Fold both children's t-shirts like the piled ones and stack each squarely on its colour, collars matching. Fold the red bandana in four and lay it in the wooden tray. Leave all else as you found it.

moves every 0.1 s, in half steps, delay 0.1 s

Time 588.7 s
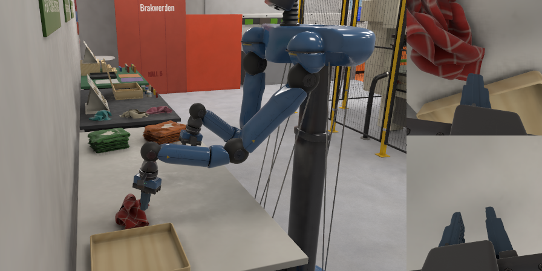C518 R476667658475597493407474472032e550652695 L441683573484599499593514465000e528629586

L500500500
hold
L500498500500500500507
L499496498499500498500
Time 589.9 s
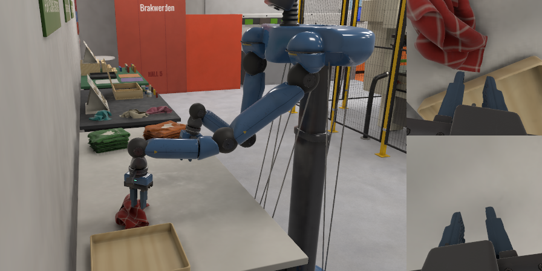C518 R476667658475597493407474472032e550652695 L436677568496600500594504465029e517616583

hold
hold
hold
hold
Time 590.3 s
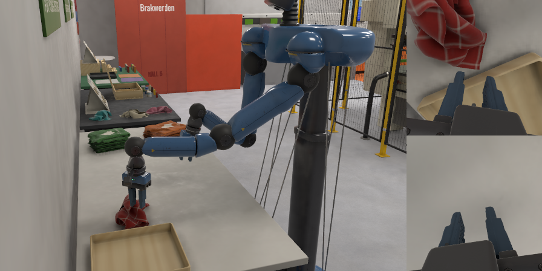C518 R476667658475597493407474472032e550652695 L436676567498600501594502465029e515614582

R500506500e500506500 L501506502e500508500
R500520500e500520500 L501520502e500522500
R500536500e500534500 L500536500e500536500
R500546500e503542501 L500546500e500542500
R500550500e505542502 L497550499e500542500
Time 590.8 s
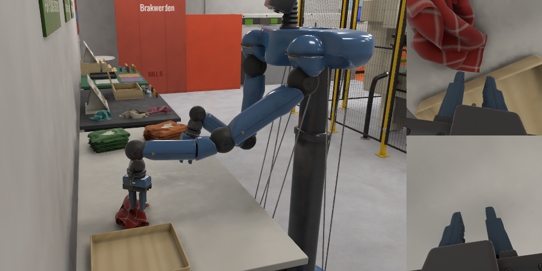C518 R476672658475597493407474472032e551657696 L436681567498600501594502465029e515618582

R500548500e503542503 L498548501e500542500
R500542500e500542500 L500540500e500542500
R503536501e497542499 L502536499e502544499
R502526499e494540496 L500528500e502544499
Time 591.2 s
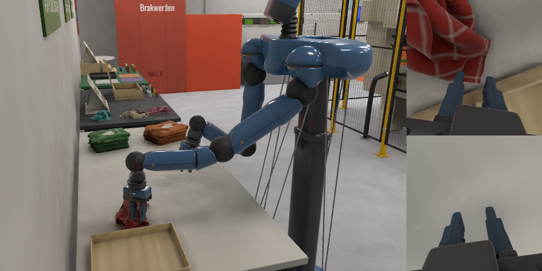C518 R476682658475597493407474472032e551666696 L436692567498600501594502465029e515627582

R500512500 L500512500
hold
hold
hold
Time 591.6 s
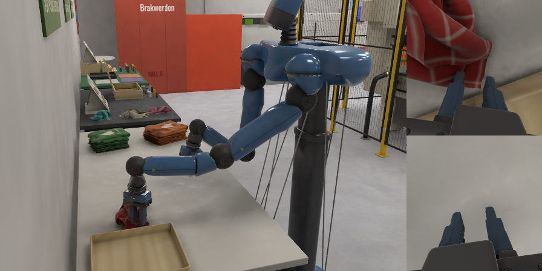C518 R476686658475597493407474472032e550671695 L436695567498600501594502465029e515632582

hold
L500510500
L500518500
L500520500
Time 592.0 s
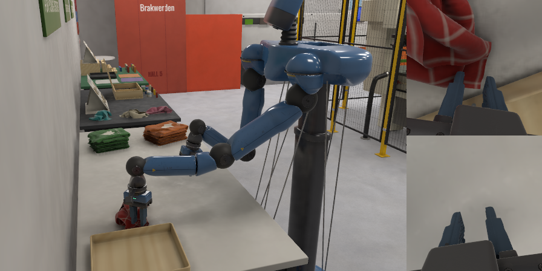C518 R476686658475597493407474472032e550671695 L436696567498600501594502465029e515632582

L500518500
L500518500501498502500
L500518500
hold
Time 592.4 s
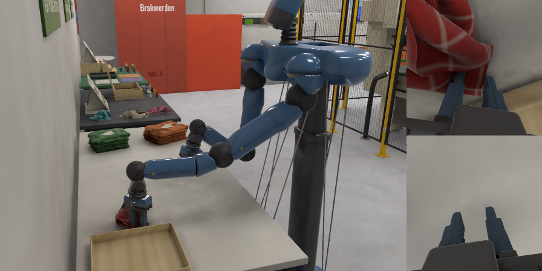C518 R476686658475597493407474472032e550671695 L436700567498600501594502466029e515632582

L500502500
hold
hold
hold
L500502500
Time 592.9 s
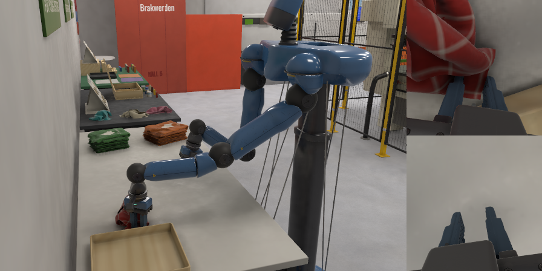C518 R476686658475597493407474472032e550671695 L436702567497600501594503466029e515632582

L500504500
L500506500
L501508502
L501508502500500500497
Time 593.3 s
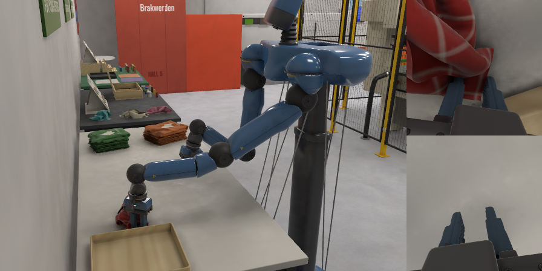C518 R476686658475597493407474472032e550671695 L436702567497600501594503466029e515631582

L500510500499500498509
hold
hold
L503508501500500500496
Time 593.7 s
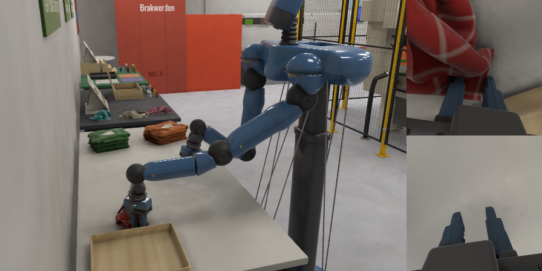C518 R476686659475597493407474472032e550671695 L435702567498600501594502466028e514629582

hold
L501510502500500500496
hold
hold
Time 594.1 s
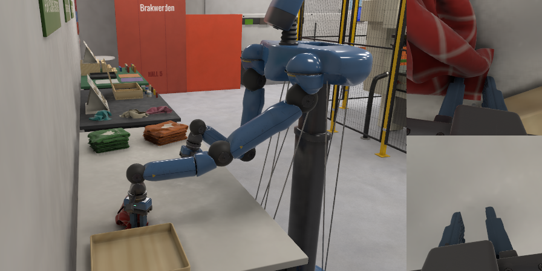C518 R476686658475597493407474472032e550671695 L435702567498600500594502466028e514630582

hold
L502508499
hold
L503510501500500500495
hold
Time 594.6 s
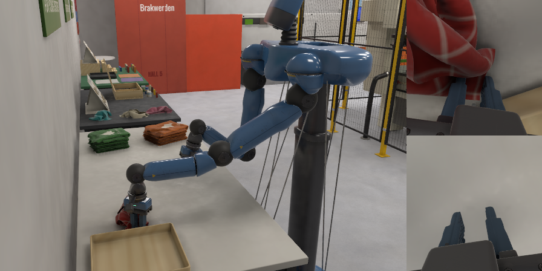C518 R476686659475597493407474472032e550671695 L435702567498600500594502466024e514630582

L501510502
hold
hold
hold
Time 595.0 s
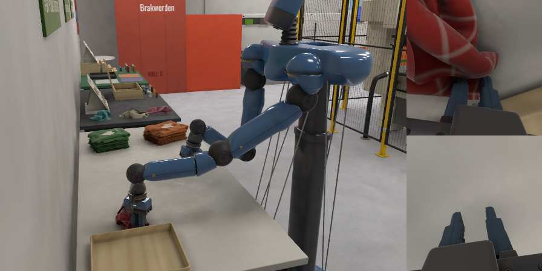C518 R476686658475597493407474472032e550671695 L435702567497600500594503466020e514630582

L502510499502500499496
hold
L502508499
hold
L500510500499500498492
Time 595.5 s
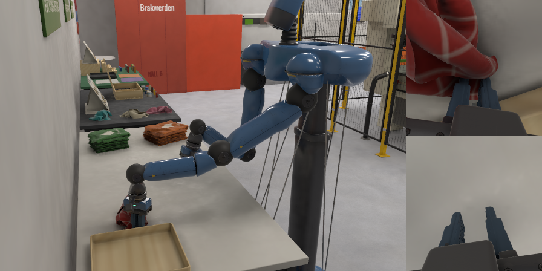C518 R476686659475597493407474472032e550671695 L435702567497600501594503466016e514630582

L498510501499500498492
L499510503500500500495
hold
hold
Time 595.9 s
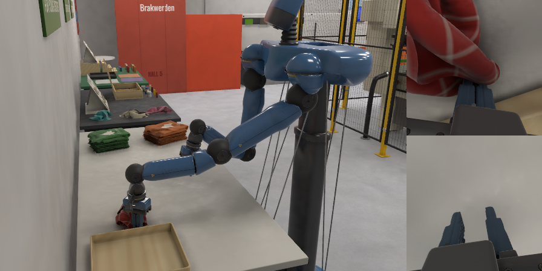C518 R476686659475597493407474472032e550671695 L435702568498600501594503466006e513628582

hold
hold
hold
L503496501
L504488500499502498500
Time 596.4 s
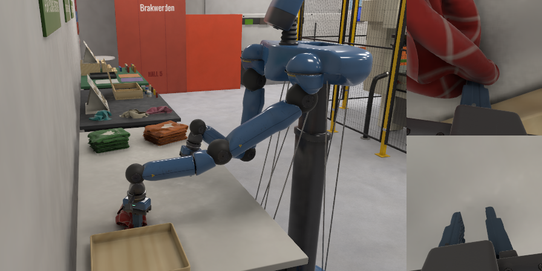C518 R476686659475597493407474472032e550671695 L434702568497600501594503466000e513628582

L503482501
L503478503
L503476503
L503480501499500498500
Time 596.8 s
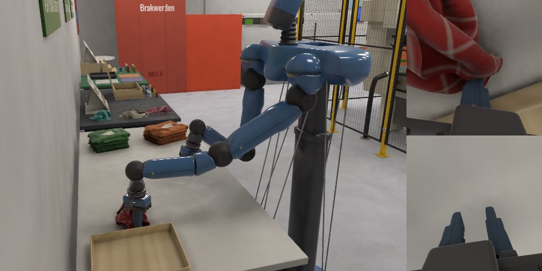C518 R476686658475597493407474472032e550671695 L435699568498600501594502465000e514631582

L501488502
L500496500
hold
hold
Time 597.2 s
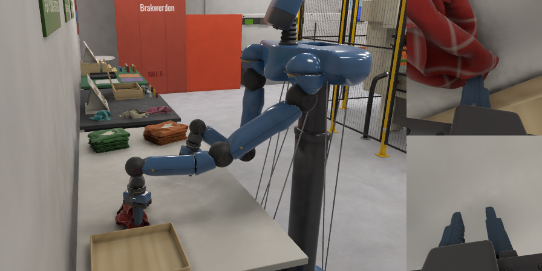C518 R476686658475597493407474472032e550671695 L435696568499600501594501465000e514631582

hold
hold
L502498499500496500500
L502496499500488500500
L504492499500478500500
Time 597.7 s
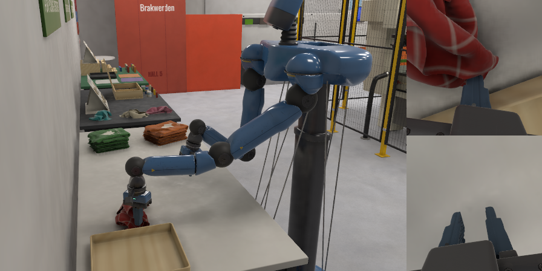C518 R476686658475597493407474472032e550671695 L435696568499600501595501468000e514631582

L503490497500470500500
L505490496500464500500
L503490497500462500500
L503492497499464498500
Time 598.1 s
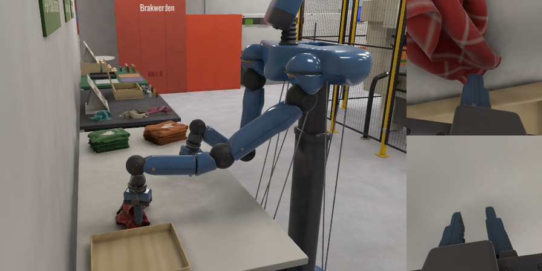C518 R476686658475597493407474472032e550671695 L436694567499600500600501491000e515632582

L504494499499464498500
L504496499500462500500
L504496499500462500500
L504496499500464500500
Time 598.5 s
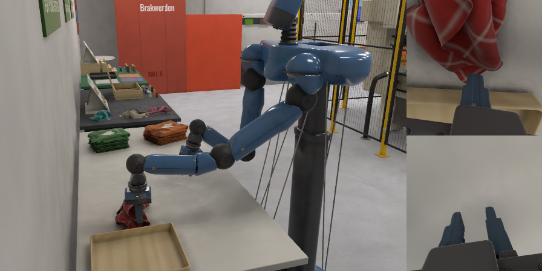C518 R476686658475597493407474472032e550671695 L437693567499600500598501520000e516633582

L502498499500464500514
L500500500499462498500
L500500500499462498518
L500500500500464500500
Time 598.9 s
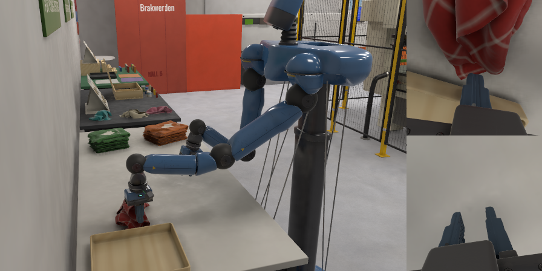C518 R476686658475597493407474472032e550671695 L437693567500600500588500547006e516633582

L500502500500464500516
L500504500500462500500
L501506502500464500503
L501512502501466502500
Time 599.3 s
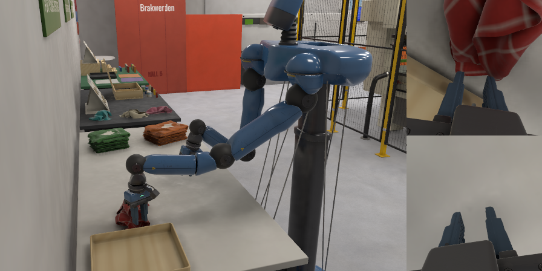C518 R476686658475597493407474472032e550671695 L437693567500600500572500570033e515632582

L499518503500466500500
L500516500500474500500
L500512500500486500500
L500508500500494500500
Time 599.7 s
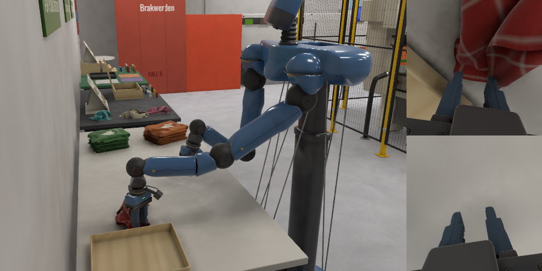C518 R476686658475597493407474472032e550671695 L437697567500600500555500583032e515632582

hold
hold
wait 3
L502498499
hold
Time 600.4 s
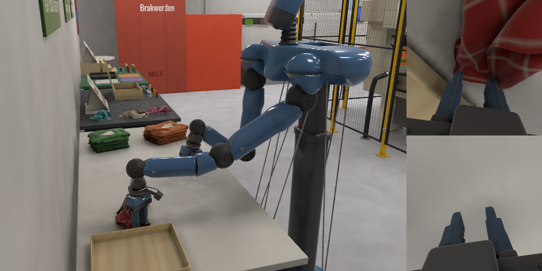C518 R476686658475597493407474472032e550671695 L437698567500600500554500584032e515632582

hold
hold
L500506500
L501512497500498500500
L501512497
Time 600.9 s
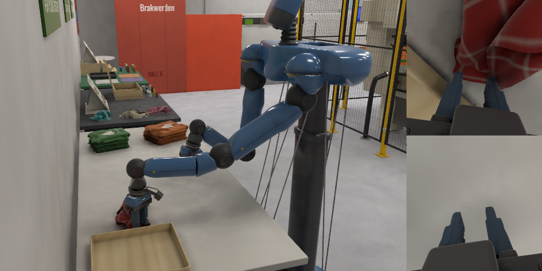C518 R476686658475597493407474472032e550671695 L437698567500600500554500584032e515632582

L501510497
L499512498
L499512498
hold
